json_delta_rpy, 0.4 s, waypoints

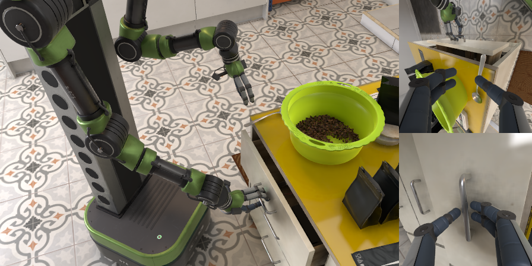R 533 8 83, 65 66 -38, 27 26 93, 17, tips 0 -18 145, 12 17 146, -12 17 146. L 380 229 304, 57 -38 -73, -45 61 -66, 33, tips 0 26 145, 12 -24 146, -12 -24 146. Camera 751 -702 1173, -37 59 -71, 88 46 -7

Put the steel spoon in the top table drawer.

{"right": {"position": {"x": 0.2, "y": -0.1, "z": -0.2}, "rotation": {"roll": -0.1, "pitch": 0.0, "yaw": 0.0}, "grip": 0.03, "thumb": {"thumb_x": 0.0, "thumb_y": 7.6, "thumb_z": 0.0}, "index": {"index_x": 0.0, "index_y": -7.5, "index_z": 0.0}, "middle": {"middle_x": 0.0, "middle_y": -7.5, "middle_z": 0.0}}, "left": {"position": {"x": 0.1, "y": 0.0, "z": -0.2}, "thumb": {"thumb_x": 0.0, "thumb_y": 0.3, "thumb_z": 0.1}, "index": {"index_x": 0.0, "index_y": -0.4, "index_z": 0.1}, "middle": {"middle_x": 0.0, "middle_y": -0.4, "middle_z": 0.1}}}
